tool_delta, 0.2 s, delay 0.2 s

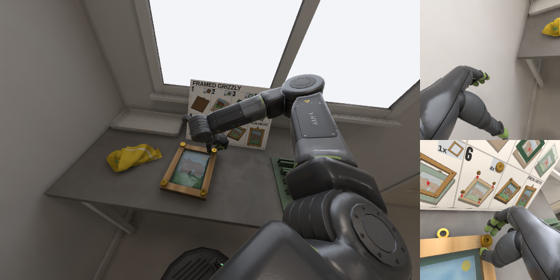R 48 491 429, -1 100 0, 72 0 70, 31, tips 14 24 124, 23 70 125, 6 70 125, -10 40 66, -21 39 59. L -480 193 -115, 0 100 0, 59 0 -81, 96, tips 15 12 123, 21 -106 124, 4 -106 125, -13 -107 122, -28 -104 102. Base. Head -36 41. Camera 541, 4 71 71, 100 -6 0

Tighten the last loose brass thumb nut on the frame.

R500500500500500485487t501506500i500492500m500491500r500501499l500500500 L500500500 B500500500
